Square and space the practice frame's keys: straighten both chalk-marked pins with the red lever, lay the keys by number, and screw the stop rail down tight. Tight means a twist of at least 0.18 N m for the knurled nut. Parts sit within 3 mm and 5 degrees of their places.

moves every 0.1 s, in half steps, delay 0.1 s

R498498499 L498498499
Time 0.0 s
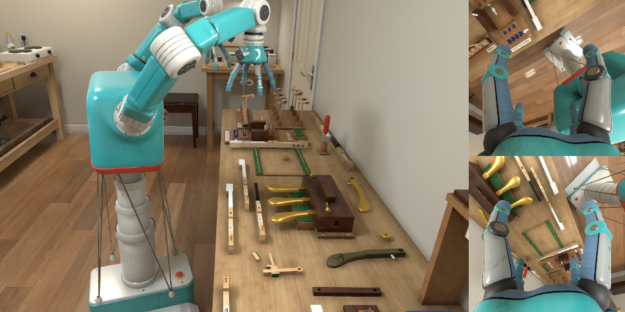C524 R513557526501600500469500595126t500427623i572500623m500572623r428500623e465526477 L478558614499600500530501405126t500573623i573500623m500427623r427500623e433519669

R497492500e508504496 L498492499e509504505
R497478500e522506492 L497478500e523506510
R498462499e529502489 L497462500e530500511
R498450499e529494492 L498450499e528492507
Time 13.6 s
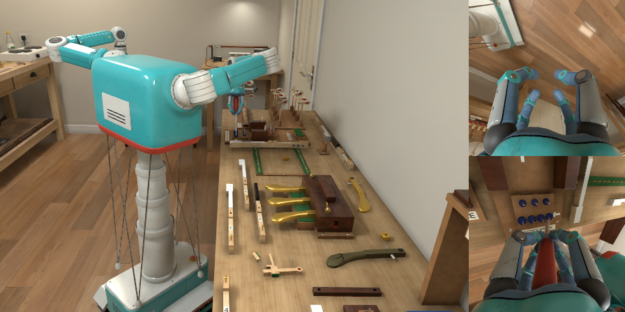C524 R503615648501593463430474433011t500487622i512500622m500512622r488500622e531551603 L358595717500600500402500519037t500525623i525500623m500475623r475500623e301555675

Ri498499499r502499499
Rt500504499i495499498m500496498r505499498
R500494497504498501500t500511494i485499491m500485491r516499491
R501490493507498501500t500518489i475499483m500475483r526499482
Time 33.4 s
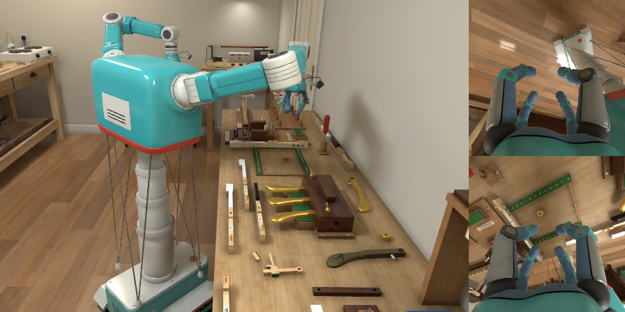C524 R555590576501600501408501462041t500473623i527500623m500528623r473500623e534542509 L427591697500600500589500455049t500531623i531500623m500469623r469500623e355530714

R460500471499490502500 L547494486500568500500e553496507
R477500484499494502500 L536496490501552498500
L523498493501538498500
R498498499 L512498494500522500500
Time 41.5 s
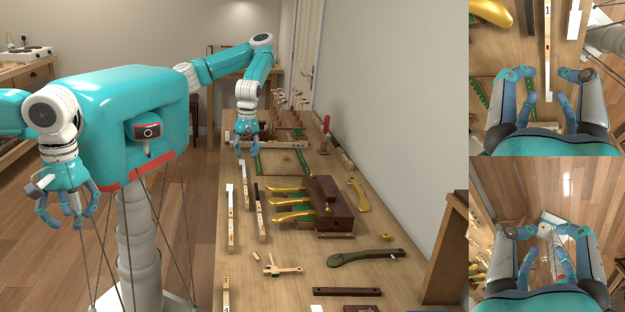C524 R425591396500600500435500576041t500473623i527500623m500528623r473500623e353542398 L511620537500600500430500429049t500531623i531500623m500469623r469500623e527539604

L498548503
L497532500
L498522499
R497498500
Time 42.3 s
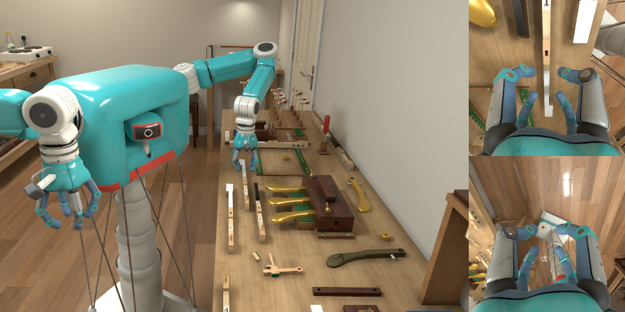C524 R426591396500600500435500576041t500473623i527500623m500528623r473500623e353542398 L511631537500600500430500428049t500531623i531500623m500469623r469500623e530547600

L500518500
L500526500
L500526500
L500524500
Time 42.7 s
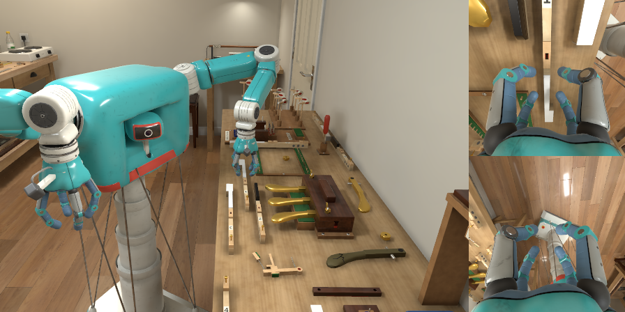C524 R426591396500600500435500576041t500473623i527500623m500528623r473500623e353542398 L511636537500600500430500428049t500531623i531500623m500469623r469500623e531550599

L500520500
L500518500e503506492
L497514500
L498506499
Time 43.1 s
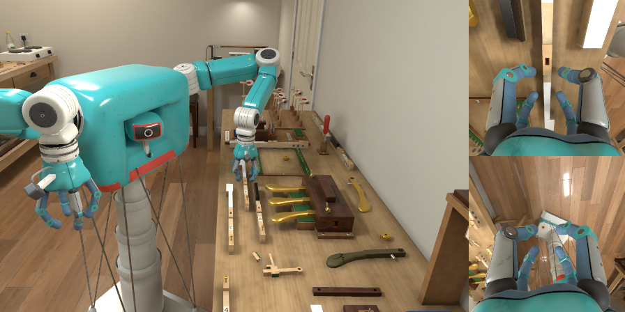C524 R426591396500600500435500576041t500473623i527500623m500528623r473500623e353542398 L511641537500600500430500428049t500531623i531500623m500469623r469500623e532552598

hold
hold
L499498502
Lt500496500i497500500m500503500r503500500
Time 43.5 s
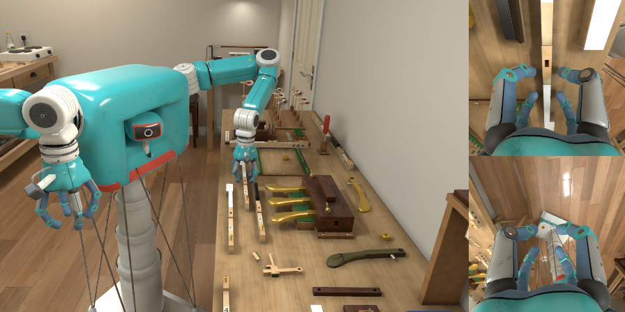C524 R426591396500600500435500576041t500473623i527500623m500528623r473500623e353541398 L511642537500600500430500428049t500531623i531500623m500469623r469500623e532553597

Lt500488500i489500500m500511500r511500500
Lt500488500i489500500m500511500r511500500
L500498500t500488500i488500500m500512500r512500500
Lt500495500i493500500m500505500r507500500
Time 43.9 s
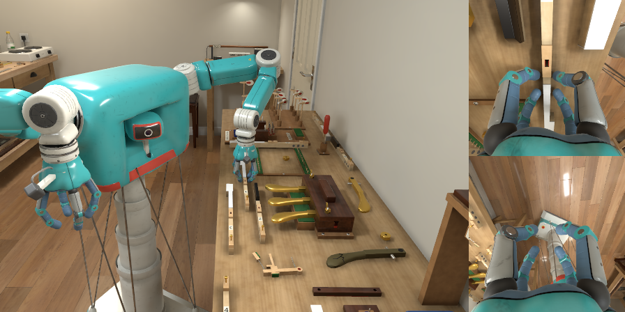C524 R426591396500600500435500576041t500473623i527500623m500528623r473500623e353541398 L511642537500600500430500428028t500520623i522500623m500478623r478500623e532553597

Lt500496500i495500500m500505500r505500500
L499498502t500498499i497500499m500503499r503500499
Lt500492496i489500495m500512495r511500495
Lt500486493i481500490m500519490r518500490
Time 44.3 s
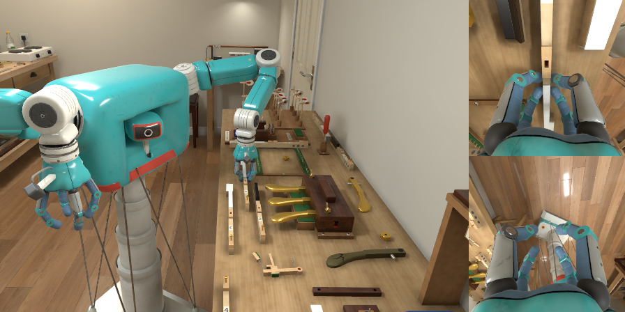C524 R426591396500600500435500576041t500473623i527500623m500528623r473500623e353541398 L511642537500600500430500428019t500515623i517500623m500483623r484500623e532553597

L499490504t500486492i481500489m500519489r518500489
L498484509t500488493i483500490m500517490r516500490
L498486519t500489494i484500491m500515492r515500492
L498492532i485500491r514500492
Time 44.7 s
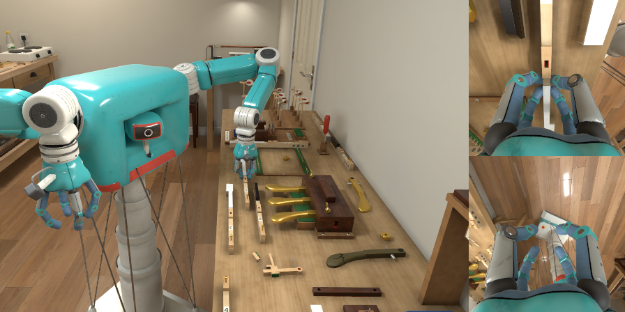C524 R426591396500600500435500576041t500473623i527500623m500528623r473500623e353541398 L511640538500600500430500428014t500513622i514500622m500486622r486500621e532552599

L499496543
L500498548m500514492
L498498552i485500492r513500493
L498498552
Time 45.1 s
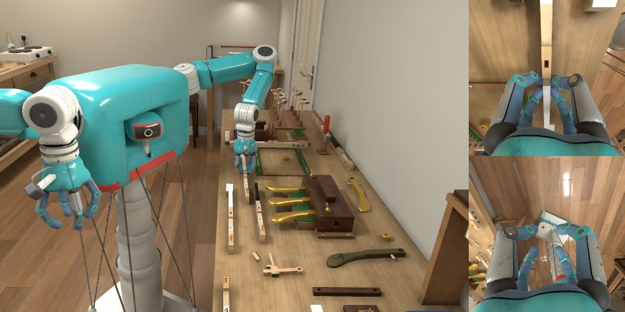C524 R426591396500600500435500576041t500473623i527500623m500528623r473500623e353541398 L511640548500600500430500428014t500513622i514500622m500486622r486500621e529551608

L498498552
L498498552
L499496550
L500498546
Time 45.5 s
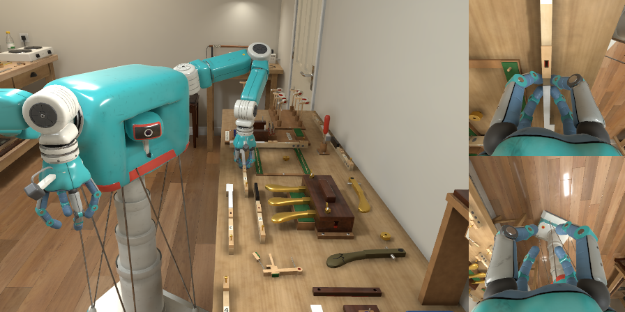C524 R426591396500600500435500576041t500473623i527500623m500528623r473500623e353541398 L511640559500600500430500428014t500513622i514500622m500486622r486500621e524550620

L499500537
L498502529
L499506517
L499510507
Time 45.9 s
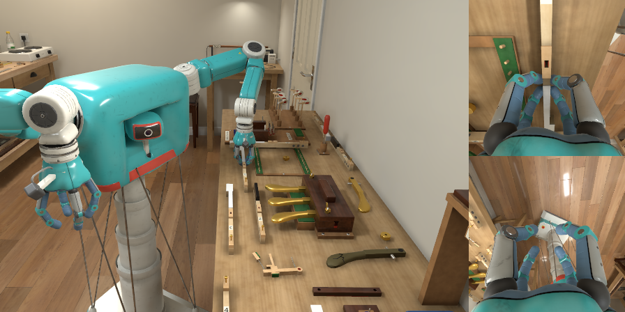C524 R426591396500600500435500576041t500473623i527500623m500528623r473500623e353541398 L511641566500600500430500428014t500513622i514500622m500486622r486500621e519550629

hold
L500500500
hold
hold
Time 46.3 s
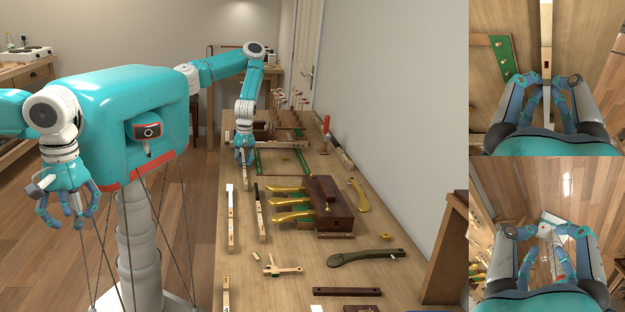C524 R426591396500600500435500576041t500473623i527500623m500528623r473500623e353541398 L511642567500600500430500428014t500513622i514500622m500486622r486500621e518551629

Lt500495498i492500497m500507497r507500497
L500496500t500501500i499500500m500501500r501500500
Lt500501500i501500500m500499500r499500500
Lt500502500i502500500m500498500r498500500
Lt500503499i503500499m500497499r497500499
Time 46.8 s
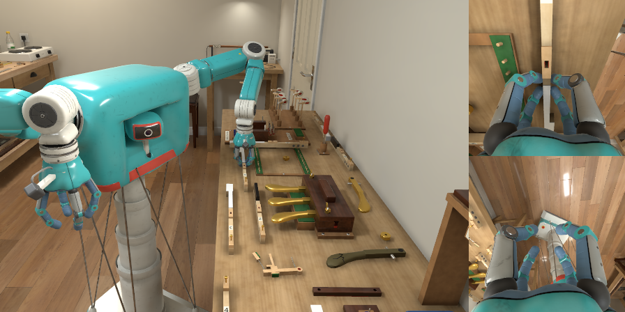C524 R426591396500600500435500576041t500473623i527500623m500528623r473500623e353541398 L511642567500600500430500428018t500515623i516500623m500484622r485500622e518551629

L500496500t500509500i508500500m500491500r491500500
L500488500t500516500i517500500m500483500r483500500
L498480499500502500500t500512501i513500501m500488501r487500501e497472490
L496478499i508500501e499442472
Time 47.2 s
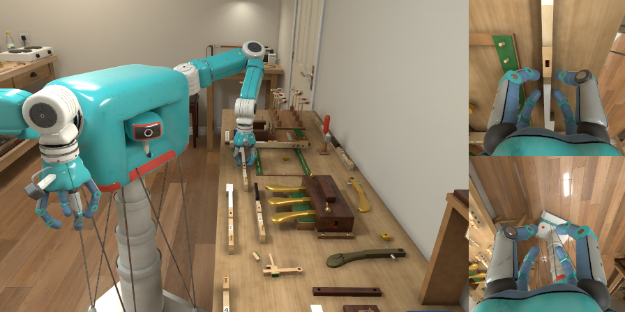C524 R426591397500600500435500576041t500473623i527500623m500528623r473500623e353541398 L511640567500600500430500429041t500528623i527500623m500473622r474500622e518550629

L495474496e499420456
L498470499e494412452
L502468501e488424460
L503468500e483448479
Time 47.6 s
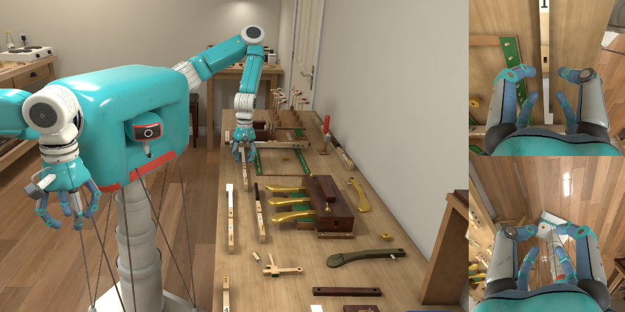C524 R426591396500600500435500576041t500473623i527500623m500528623r473500623e353542398 L511635566500600500430500429048t500531623i531500623m500469623r469500623e517535621

L502464494e484468495
L499442476e481462492
L497422452e484460485
L499436420e513482454
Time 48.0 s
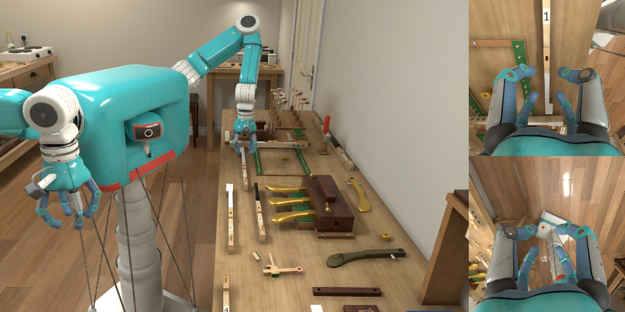C524 R426591397500600500435500576041t500473623i527500623m500528623r473500623e353542398 L511622561500600500430500429048t500531623i531500623m500469623r469500623e512522617

L499468398e542504418
L501504399e546512399
L501528414
R497496500 L498540445
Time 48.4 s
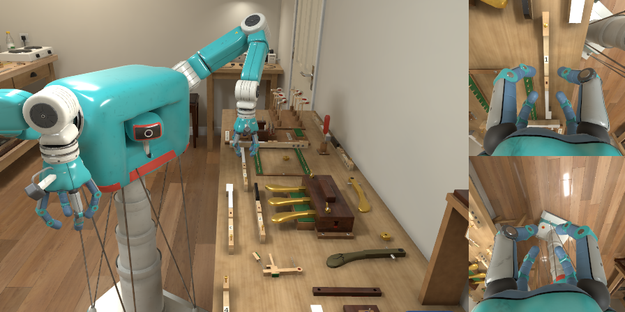C524 R426591396500600500435500576041t500473623i527500623m500528623r473500623e353542398 L511621540500600501430500429048t500531623i531500623m500469623r469500623e521524597

L498544473
L500538490
L500528497
hold
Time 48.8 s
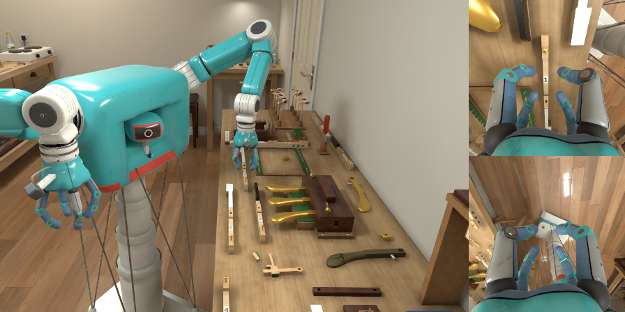C524 R426591396500600500435500576041t500473623i527500623m500528623r473500623e353542398 L511630536500600500430500429048t500531623i531500623m500469623r469500623e525528589

L499502502
hold
hold
hold
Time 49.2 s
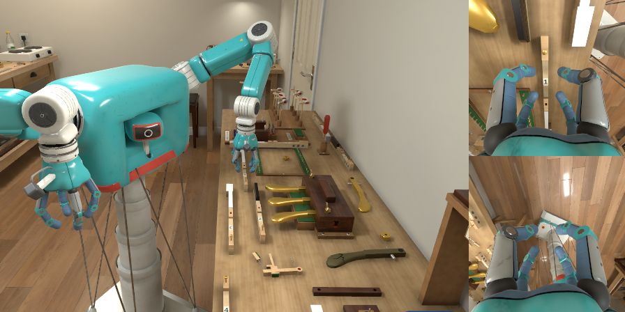C524 R426591396500600500435500576041t500473623i527500623m500528623r473500623e353542398 L511631536500600500430500429048t500531623i531500623m500469623r469500623e525529588

L499496502
hold
L499496502
hold
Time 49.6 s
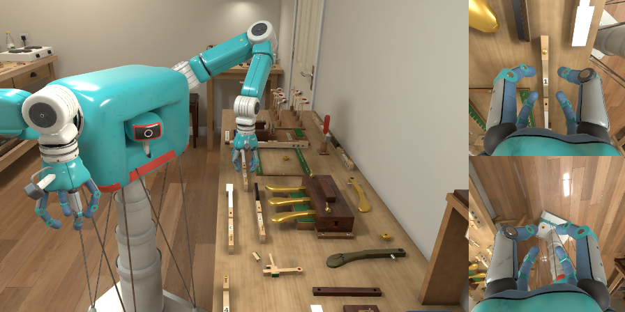C524 R426591396500600500435500576041t500473623i527500623m500528623r473500623e353542398 L511631536500600500430500429048t500531623i531500623m500469623r469500623e525529589

L500496500
hold
hold
L500510503
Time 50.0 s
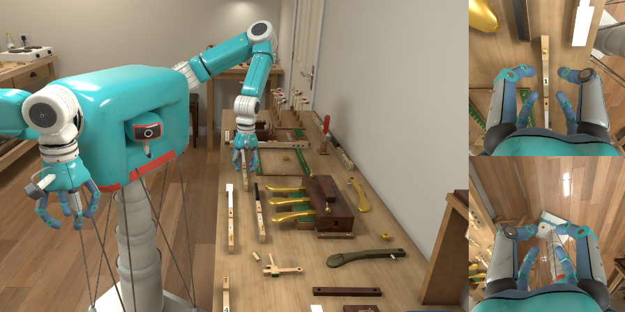C524 R426591396500600500435500576041t500473623i527500623m500528623r473500623e353542398 L511630536500600500430500429048t500531623i531500623m500469623r469500623e525529589

L502522504500498500500
L503528502
L502528501e508514481
L500526500501500498500
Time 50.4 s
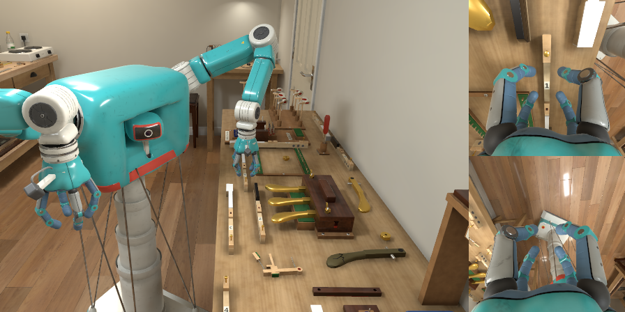C524 R426591396500600500435500576041t500473623i527500623m500528623r473500623e353542398 L512636536500600500430500428048t500531623i531500623m500469623r469500623e527532586

L500522500
R499498502 L499518502
L499514502
L500508500
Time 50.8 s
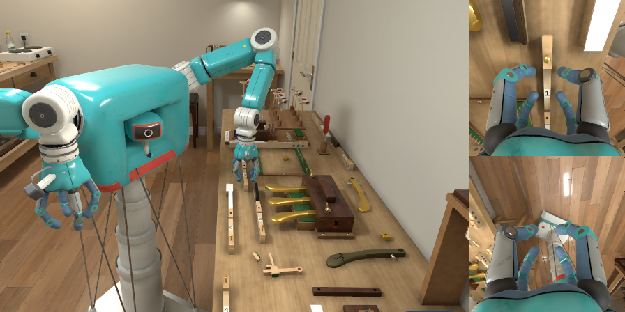C524 R426591396500600500435500576041t500473623i527500623m500528623r473500623e353542398 L512641536500600501430501428048t500531623i531500623m500469623r469500623e528535583

hold
hold
hold
Lt500491500i491500500m500508501r507500501
